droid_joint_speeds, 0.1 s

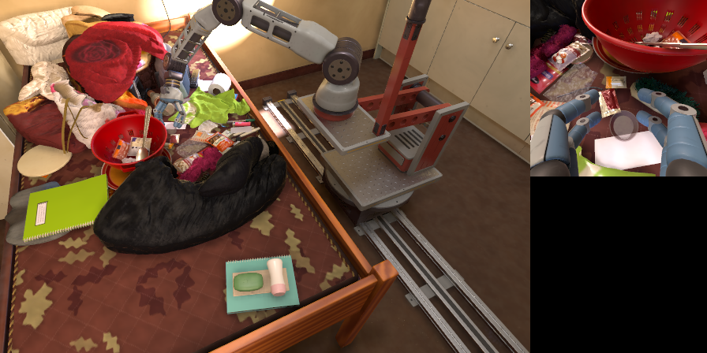R joints 41 65 74 53 63 -43, 928 -292 659, 39 60 -70, 84 -54 0, 53, tips 19 -34 147, 18 35 147, -18 35 146, -18 -35 146. Torso joints 266. Base. Camera 974 846 1504, -26 -62 -74, -92 40 -1

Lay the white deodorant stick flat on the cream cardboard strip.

[-0.06, 0.15, -0.26, -0.12, 0.42, -0.14, 0.58, 0.000, 0.000, 0.000, 0.000, 0.000, 0.000, 0.000, 0.000, 0.000, 0.000, 0.000, 0.000, 0.000, 0.000, 0.000, 0.00]
